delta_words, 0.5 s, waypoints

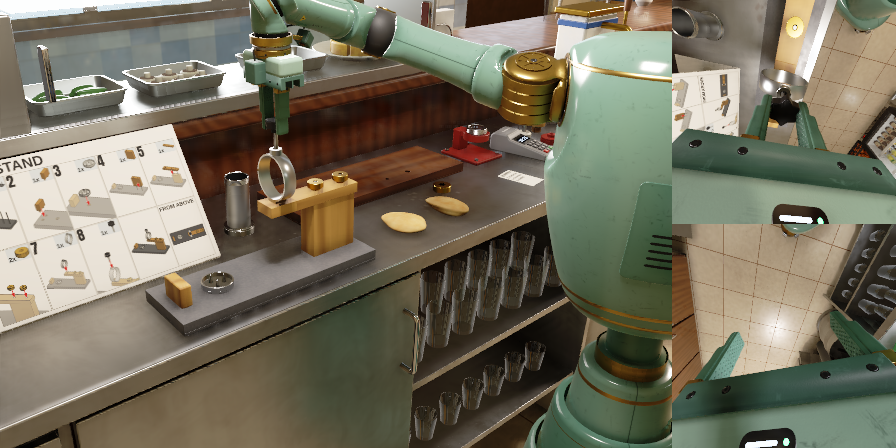R 954 374 1331, 0 100 0, -92 0 39, 110. L -102 358 1138, 1 100 0, 63 0 -77, 31. Base. Camera 1557, 0 43 90, 100 -1 0

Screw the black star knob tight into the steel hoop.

R right 0 L down 8 tipaway 0 close 12 B500500500
